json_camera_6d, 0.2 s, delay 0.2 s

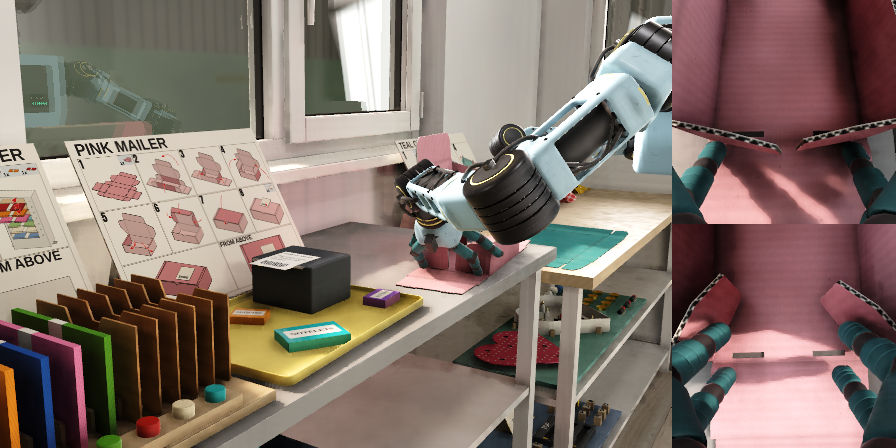R 326 25 1512, -24 93 -27, -87 -9 48, 72, tips 18 -44 131, 19 45 131, -19 45 132, -19 -45 131. L 217 64 1333, 35 58 74, 87 9 -49, 112, tips 19 85 120, 19 -83 122, -19 -53 132, -19 54 132. Base. Camera 344, 0 -98 -19
{"right": {"position": [0.326, 0.025, 1.512], "rotation": [-0.429, -0.349, -0.833, -0.870, -0.087, 0.484], "gripper": 0.072, "thumb": [0.018, -0.044, 0.131], "index": [0.019, 0.045, 0.131], "middle": [-0.019, 0.045, 0.132], "ring": [-0.019, -0.045, 0.131]}, "left": {"position": [0.217, 0.064, 1.333], "rotation": [0.349, -0.811, 0.470, 0.868, 0.091, -0.488], "gripper": 0.112, "thumb": [0.019, 0.085, 0.120], "index": [0.019, -0.083, 0.122], "middle": [-0.019, -0.053, 0.132], "ring": [-0.019, 0.054, 0.132]}, "base": [0.000, 0.000, 0.000]}

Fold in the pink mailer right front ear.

{"right": {"position": [0.325, 0.026, 1.510], "rotation": [-0.428, -0.351, -0.833, -0.870, -0.089, 0.484], "gripper": 0.075, "thumb": [0.018, -0.045, 0.130], "index": [0.019, 0.046, 0.131], "middle": [-0.019, 0.045, 0.131], "ring": [-0.019, -0.045, 0.131]}, "left": {"position": [0.219, 0.072, 1.335], "rotation": [0.355, -0.808, 0.470, 0.865, 0.093, -0.493], "gripper": 0.112, "thumb": [0.018, 0.084, 0.121], "index": [0.019, -0.080, 0.124], "middle": [-0.019, -0.048, 0.133], "ring": [-0.019, 0.049, 0.133]}, "base": [0.000, 0.000, 0.000]}
